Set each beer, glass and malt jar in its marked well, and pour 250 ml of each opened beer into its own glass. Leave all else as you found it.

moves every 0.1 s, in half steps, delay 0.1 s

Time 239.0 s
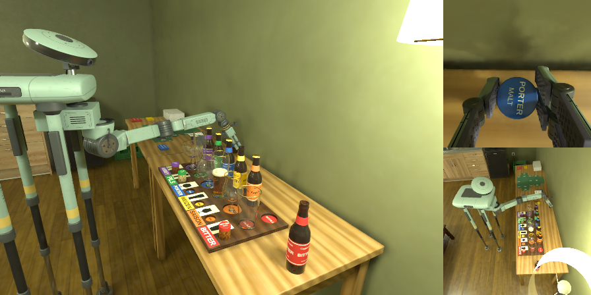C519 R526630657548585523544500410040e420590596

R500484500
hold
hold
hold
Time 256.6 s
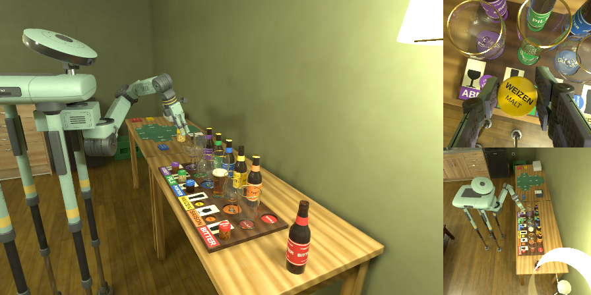C519 R452582551529593523561501421040e378546602

R535544400498510500500e616516478
R537552404498510500500e614522474
R538558412498510498500e602520469
R538560416500508498500e605532465
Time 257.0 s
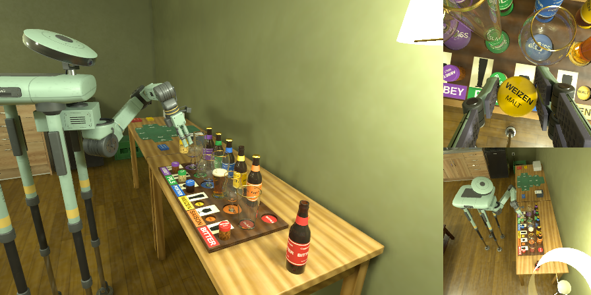C519 R459591531530593521555501417040e401549596

R538564420500508500500e597532461
R539566423498508500500e585526456
R537564426498508498500e571516455
R535562428498508498500
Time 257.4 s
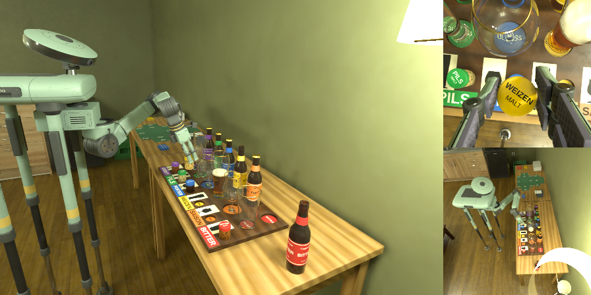C519 R468607513532593519550501413040e420554586

R537560430498508500500
R537562430498508500500
R535562434500508500500
R528560444500508498500
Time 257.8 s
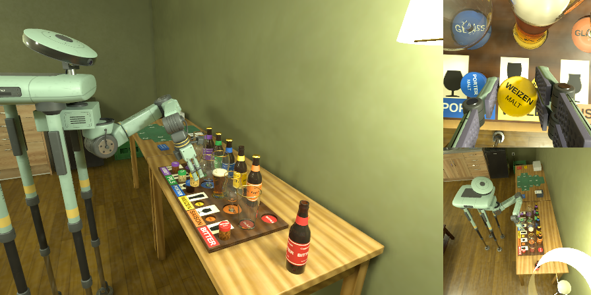C519 R475620498533593518545501411040e433557575

R521556463
R511548481
R504528494
R500510500
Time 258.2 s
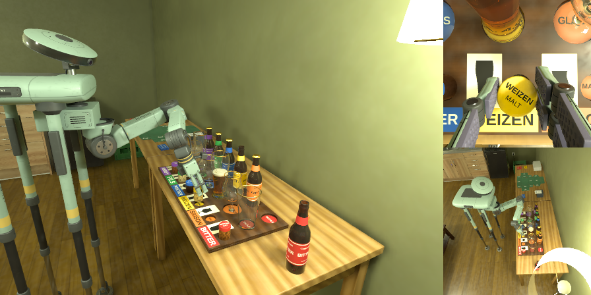C519 R478629493534593517543501410040e438562570

hold
hold
hold
R502500500
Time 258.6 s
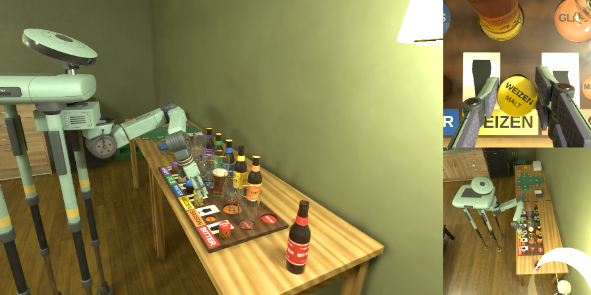C519 R478629493534593517543500410040e437562570

R504502500
R504502500
R504502500
R502506500
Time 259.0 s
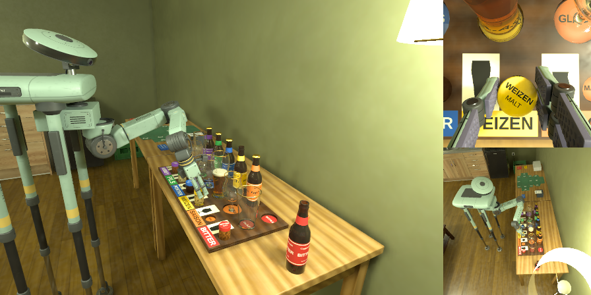C519 R479630493534593517543500410040e438562570

R500510500
R500510500
R500510500
R500510500
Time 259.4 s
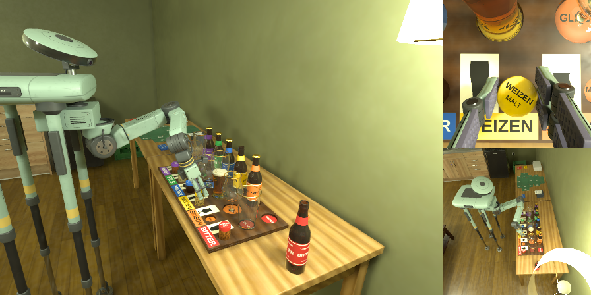C519 R479632493534593517543500410040e438563570

R498510498
R500506498
R500502500
hold
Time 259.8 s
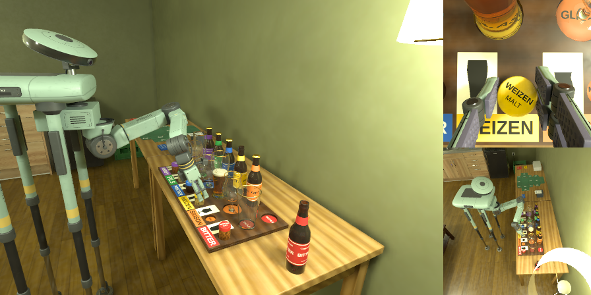C519 R479633493534593517543500410040e438563570

hold
R500502500500500500521
hold
hold
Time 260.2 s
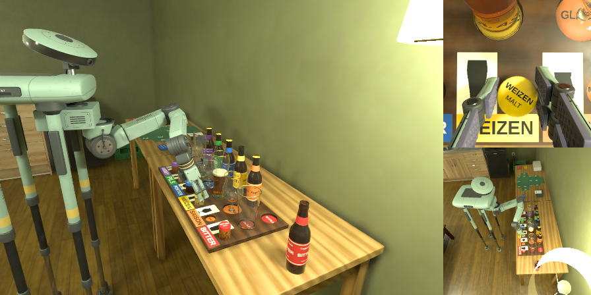C519 R479633493534593516543500410043e438564570

hold
hold
hold
hold
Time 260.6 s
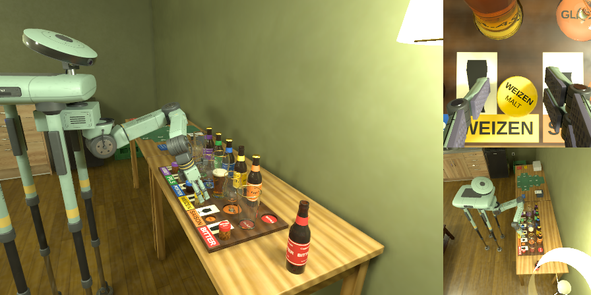C519 R479633493534593516543500410061e438564570

hold
R500478500
R498452500
R494426498
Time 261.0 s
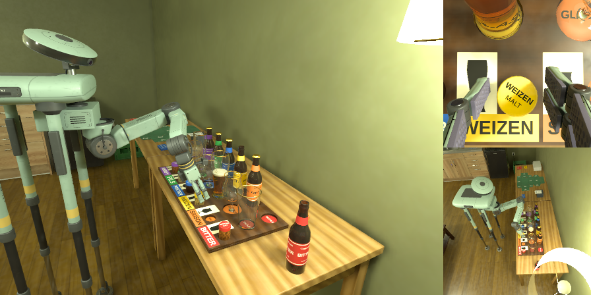C519 R479629493534593516543500410061e438562570

R492412495500500500504
R494406498
R498408500500500502505e486470497
R500422500e490478495
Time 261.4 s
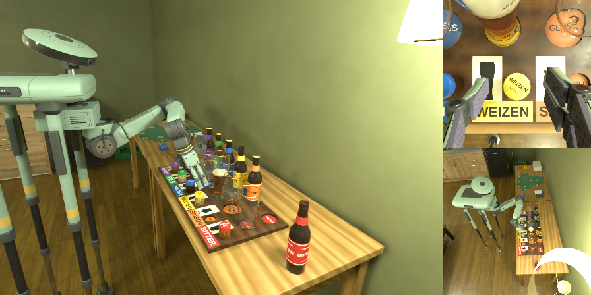C519 R477612492534593516543500410066e434554570

R500446500e500496496
R500470500e504504496
hold
hold
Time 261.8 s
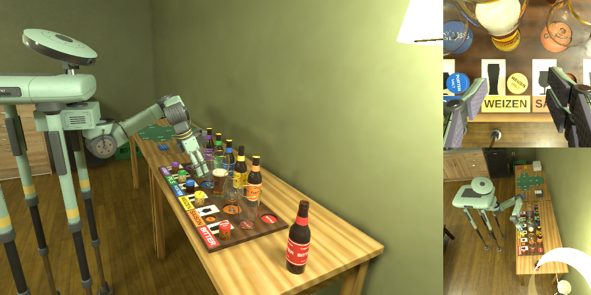C519 R477602492533593516543500410067e434553569

R500500500
hold
B500498500
B499494500
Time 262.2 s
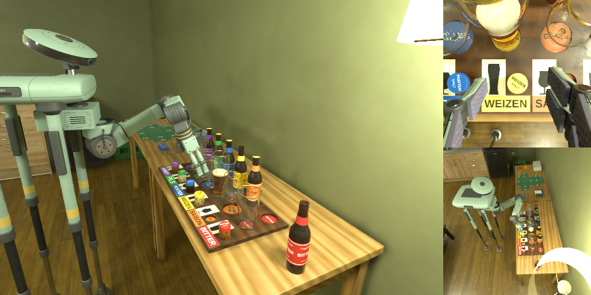C519 R477602492533593516543500410067e434553569

B498490500
B497486500
B497483500
B496479499
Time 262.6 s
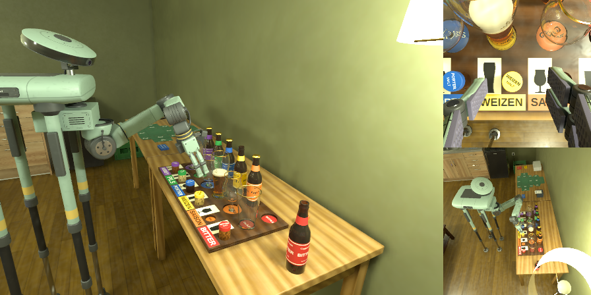C519 R478602487533593516543500410067e435553564

B495476499
B495472500
R500500498 B494469500
B494465500
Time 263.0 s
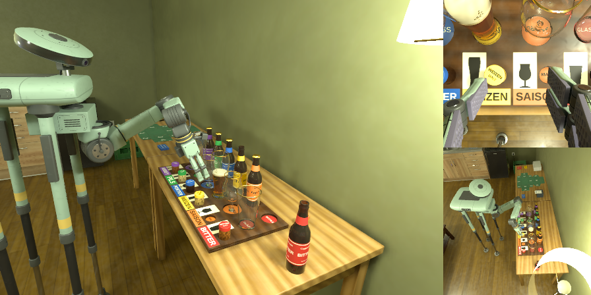C519 R479602475533593516543500410067e436553552

B493464499
B493461499
B492458499
B492457500
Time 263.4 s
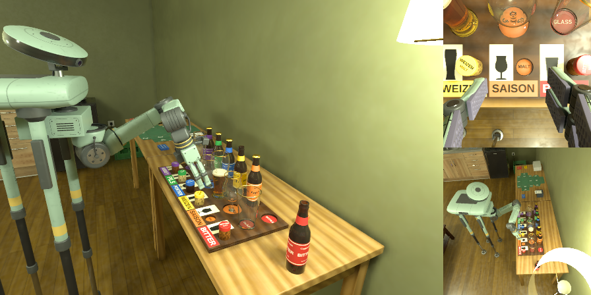C519 R481602461533593516543500410067e438553536

B491456499
B491456499
B491453499
B492452500
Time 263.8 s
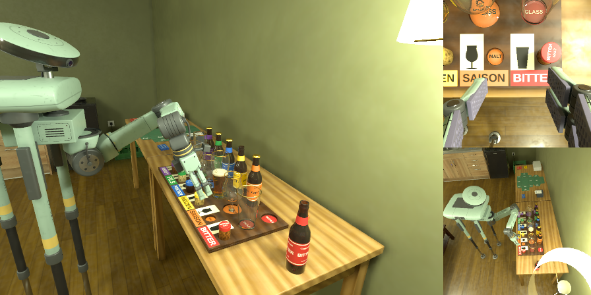C519 R483602439533593516543500410067e440553517

B492453499
B491454499
B491454499
B491454500
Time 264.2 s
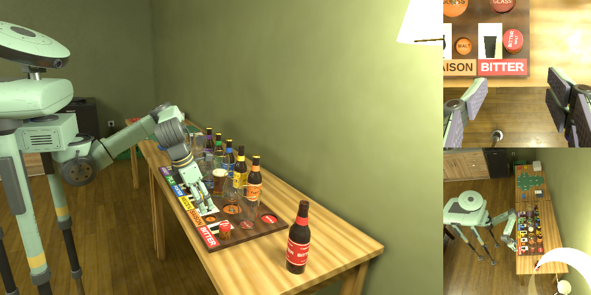C519 R485603422533593516542500409067e443553497

B492455500
B492458499
B493460499
B493463499
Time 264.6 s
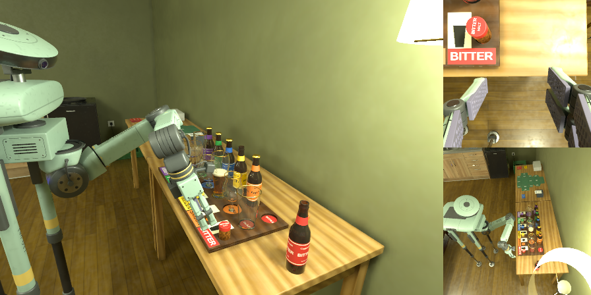C519 R487602401533593516542500409067e445553479

B493465500
B493467500
B495471500
B495474499
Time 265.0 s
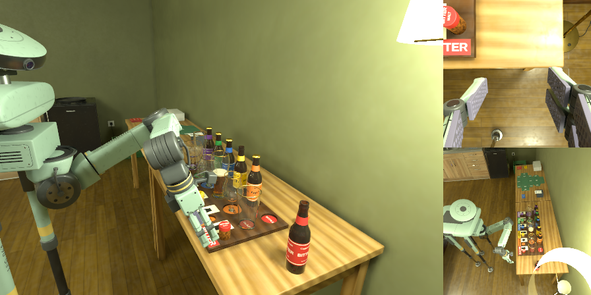C519 R488602388533593516542500409067e446553465

B496477499
B496481500
B497484500
B498489500
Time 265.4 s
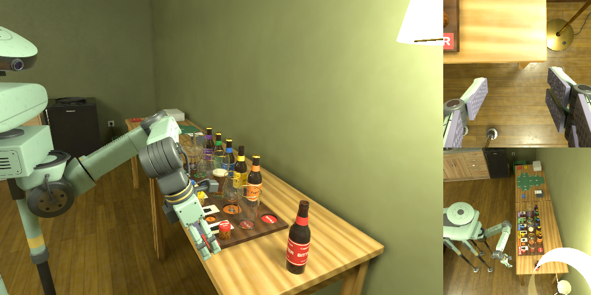C519 R490603378533593516542500409067e447553456

B499493500
B499497500
hold
hold
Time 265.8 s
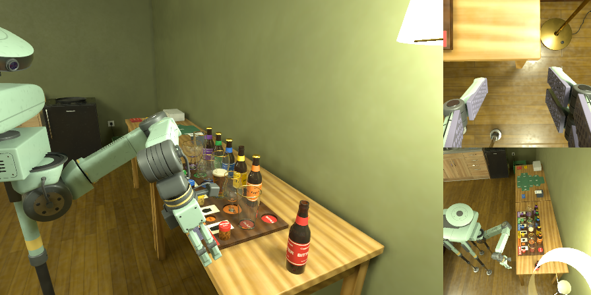C519 R490602377533593516542500409067e447553454

hold
hold
R515502517
R532504534500502498500
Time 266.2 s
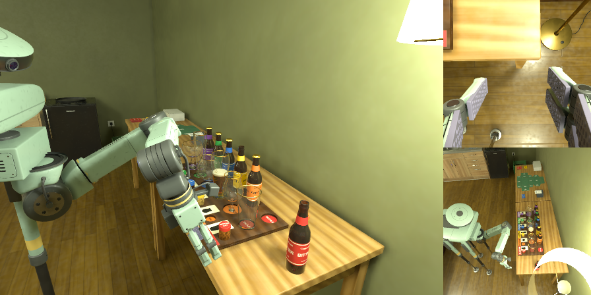C519 R491603377533593516542500409067e447554455

R550508556500504496500
R562510566500506496500
R573512579502506496500
R576514584502508496500
